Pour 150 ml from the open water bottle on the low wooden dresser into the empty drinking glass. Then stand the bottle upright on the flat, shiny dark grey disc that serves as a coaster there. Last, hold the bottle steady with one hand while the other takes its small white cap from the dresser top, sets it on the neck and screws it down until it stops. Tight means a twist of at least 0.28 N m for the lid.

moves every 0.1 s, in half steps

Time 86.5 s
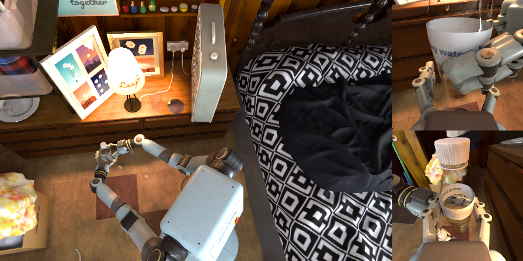C564 R399850372407520469471511595058e521826352 L402867377502540592599509494092e457817275

hold
hold
L501498493
L500496482
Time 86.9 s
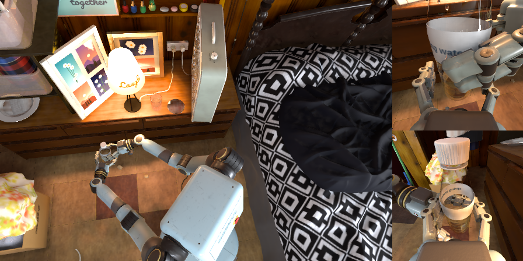C564 R399850372407520469471511595058e521826352 L402867376502540592599509494092e457817275

L499494459
L498490432
L499488406
L504488392
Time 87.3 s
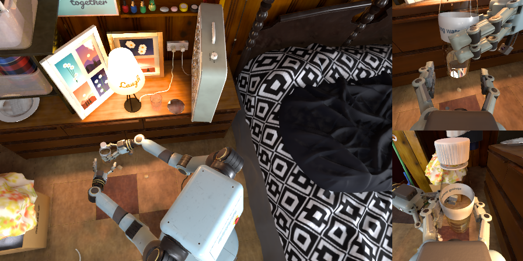C564 R399850372407520469470511595058e521826352 L402865361501540592599509495092e463825265

R505496504502502501500 L510490389
R511492509503506500500 L514492396
R527486521508512497500 L513496416
R545476534511522494500 L509496441
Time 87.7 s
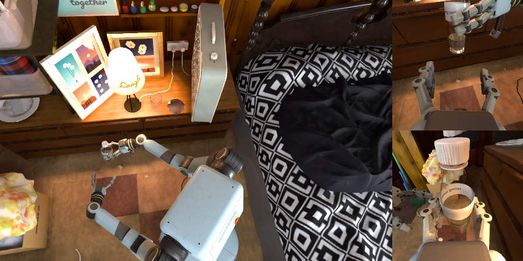C564 R403849375406523475476507597058e524828350 L404864342501540592599509495092e469833249

R561466548514530493500 L505498467
R570458556511536494500
R573454559510540495500
R578452560505542497500
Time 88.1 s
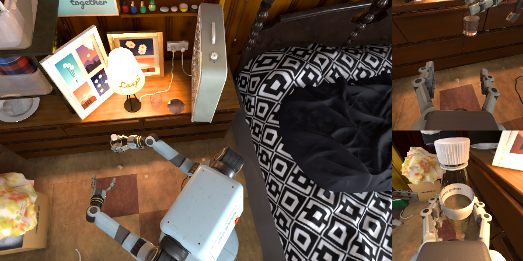C564 R417841386404528501502501600058e537834344 L404864340502540592599509494092e470833245

R579452558504542498500
R581452560501542498500
R582454558500542500500 L500498500
R582454558499544502500
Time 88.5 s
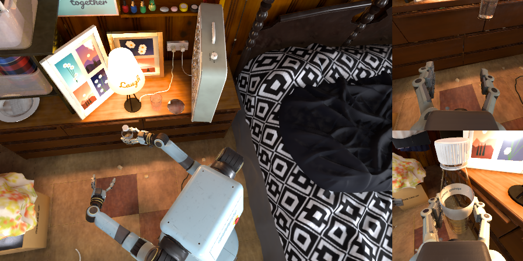C564 R433831398409529528530500595058e548837340 L404864340502539592599509494092e470833245

R582456558502544501500
R582456558502544501500
R583458557500544500500
R583458557500544500500
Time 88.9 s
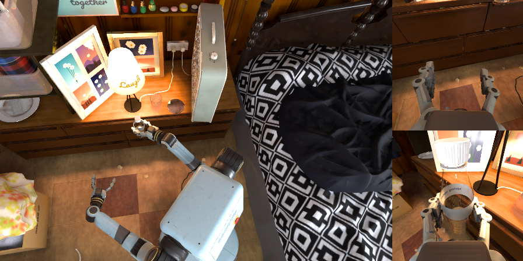C564 R450823410421529554556500583058e556838339 L404864340502539592599509494092e470833245

R583460557500544500500
R582462555502544501500
R582466555500544500500
R580470554500544500500
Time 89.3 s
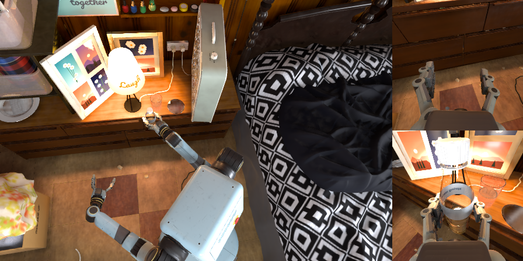C564 R467816420439529574577501563058e560838341 L404864340502539592599509494092e470833245

R580474554500544500500
R580478554501544498500
R579484556501546498500
R577488554500546500500
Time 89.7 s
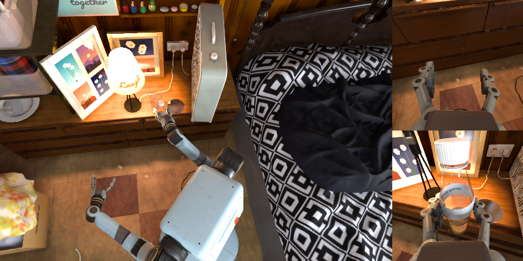C564 R482812431464529589593500538058e562838347 L404864340502540592599509494092e470833245

R576494553500544500500
R576496553501544498500
R572502560501542498500
R566504574501540498500
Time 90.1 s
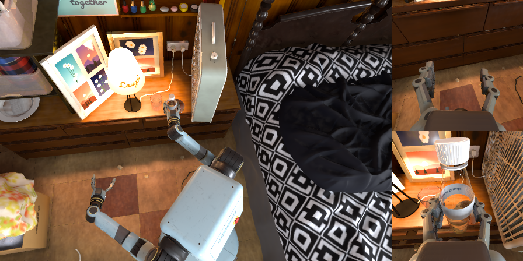C564 R497812443490529595599501510058e564836356 L404864340502540592599509494092e470833245

R551512582500530500500
R527518585500516500500
R510524570
R503528548
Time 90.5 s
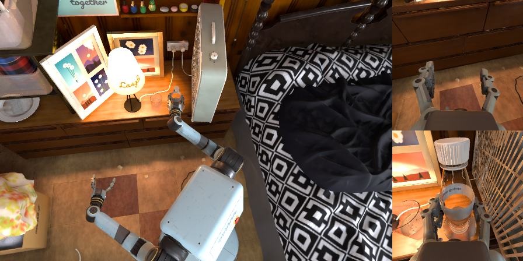C564 R502816458499528596600501500058e568831371 L404864340502540592599509494092e470833245

R502530523
R501526508
R500520503
R500512500
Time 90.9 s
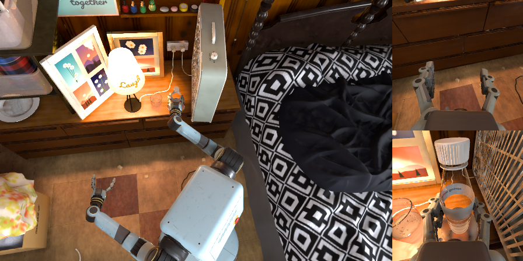C564 R502821460500529596600500500058e569831371 L404864340502540592599509494092e470833245

R500506500
hold
hold
R500502500498502499523
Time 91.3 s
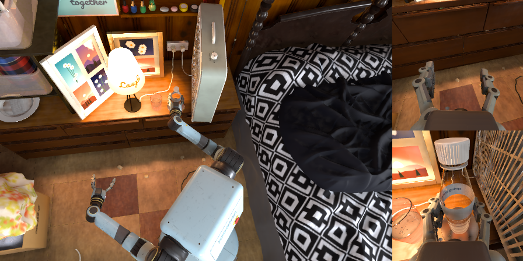C564 R502821460500528596600500500058e569831371 L404864340502540592599509494092e470833245

hold
R500500500500500500500
hold
hold
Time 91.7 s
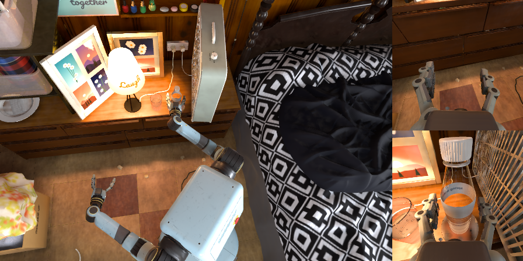C564 R501821460500529596600500500082e568831371 L404864340502540592599509494092e470833245

hold
R501492498
R501484498
R500470494
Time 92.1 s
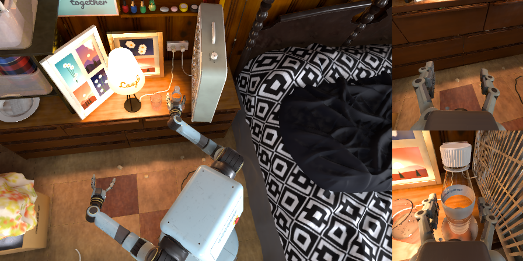C564 R502819460500529596600500500082e568830371 L404864340502540592599509494092e470833245

R499462486
R501458459
R500462431
R498468408
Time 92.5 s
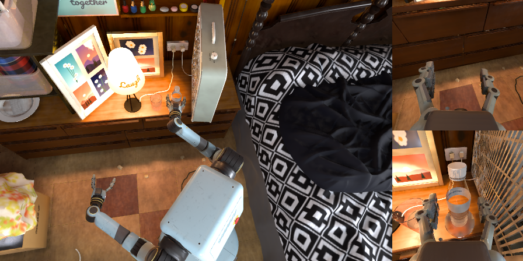C564 R501811450500529596600500500082e566832368 L404864340502540592599509494092e470833245

R497472397500500500500
R499476401
R500480412
R500486436
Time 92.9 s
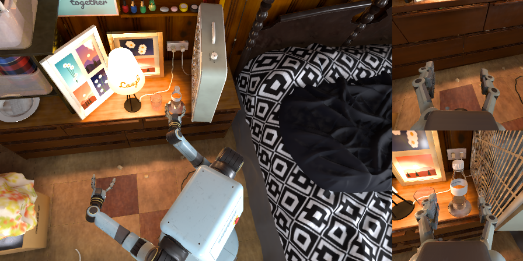C564 R501807431500529596600500500082e557838345 L404864340502540592599509494092e470833245

R500490457
R501494480
hold
hold
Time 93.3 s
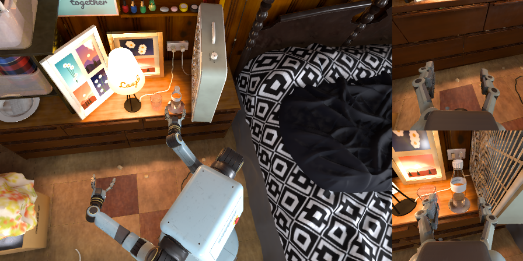C564 R502806427500529596600500500082e553838336 L404864340502540592599509494092e470833245

hold
hold
hold
hold
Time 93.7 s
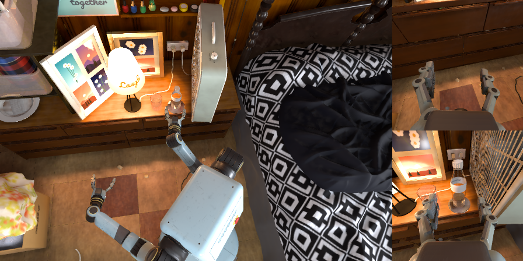C564 R502806427500529596600500500082e553838336 L404864340502540592599509494092e470833245

hold
hold
hold
hold
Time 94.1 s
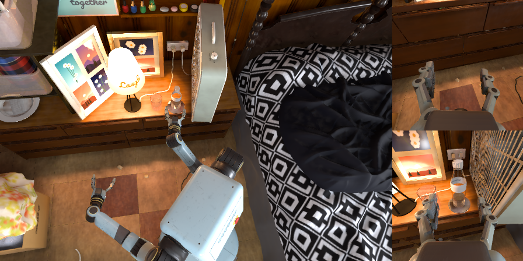C564 R502806427500529596600500500082e553838336 L404864340502540592599509494092e470833245

hold
hold
hold
hold
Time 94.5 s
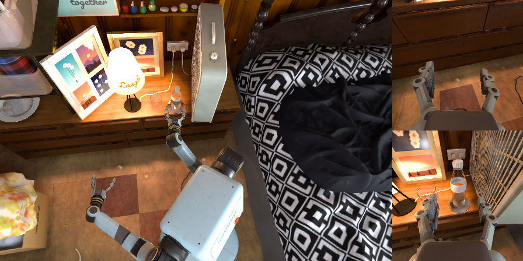C564 R502806427500529596600500500082e553838336 L404864340502540592599509494092e470833245

hold
hold
hold
hold
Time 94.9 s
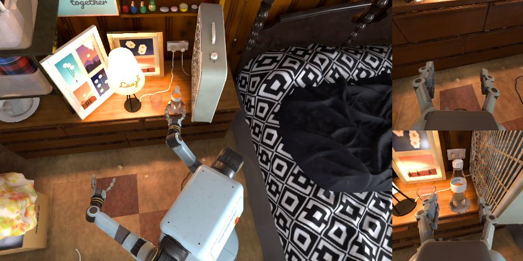C564 R502806427500529596600500500082e553838336 L404864340502540592599509494092e470833245

done
